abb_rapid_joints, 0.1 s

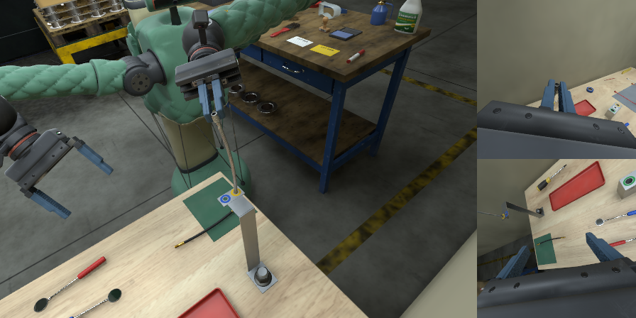R joints -4 109 18 104 121 -59 26, 718 -559 268, 55 35 -76, -3 -90 -43, 110. L joints 122 6 -98 85 44 -49 -109, 871 -321 417, 87 -47 -17, -49 -85 -19, 9. Torso joints 465. Camera 1215 -494 671, -62 37 -69, 59 80 -10
T_ROB_R: MoveAbsJ [-3.9,108.8,18.3,103.6,121.4,-59.1,25.9], vmax, fine, tool0;
T_ROB_R: g_MoveTo 110.0;
T_ROB_L: MoveAbsJ [121.8,5.9,-97.6,84.8,43.6,-48.8,-108.7], vmax, fine, tool0;
T_ROB_L: g_MoveTo 9.4;
Set_torso [465.1];

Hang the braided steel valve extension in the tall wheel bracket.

T_ROB_L: MoveAbsJ [121.2,6.0,-97.8,85.4,42.6,-49.0,-107.9], vmax, fine, tool0;
T_ROB_L: g_MoveTo 0.0;
